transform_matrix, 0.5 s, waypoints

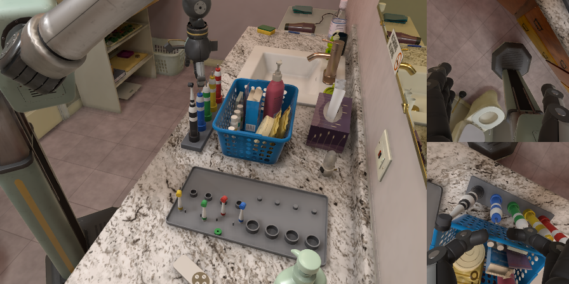R 474 -135 208, 0 3 -100, 24 97 3, 23, tips 0 -22 129, 23 102 129, 0 19 130, -23 103 129. L 300 207 345, 0 0 -100, 0 -100 0, 126, tips 0 76 145, 23 -74 147, 0 -74 147, -23 -74 147. Base. Camera 161 -924 670, 32 70 -64, 91 -42 0
right matrix: -0.971 0.240 -0.001 0.474 0.240 0.970 0.028 -0.135 0.008 0.027 -1.000 0.208; gripper: 0.023; thumb: 0.000 -0.022 0.129; index: 0.023 0.102 0.129; middle: 0.000 0.019 0.130; ring: -0.023 0.103 0.129
left matrix: 1.000 0.000 -0.002 0.300 0.000 -1.000 0.000 0.207 -0.002 0.000 -1.000 0.345; gripper: 0.126; thumb: 0.000 0.076 0.145; index: 0.023 -0.074 0.147; middle: 0.000 -0.074 0.147; ring: -0.023 -0.074 0.147
base: 0.000 0.000 0.000

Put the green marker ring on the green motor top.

right matrix: -0.970 0.244 -0.003 0.473 0.244 0.969 0.027 -0.136 0.010 0.025 -1.000 0.209; gripper: 0.022; thumb: 0.000 -0.021 0.129; index: 0.023 0.102 0.130; ring: -0.023 0.102 0.130
left matrix: 1.000 0.000 -0.003 0.300 0.000 -1.000 0.001 0.205 -0.003 -0.001 -1.000 0.346
base: 0.004 0.008 -0.028
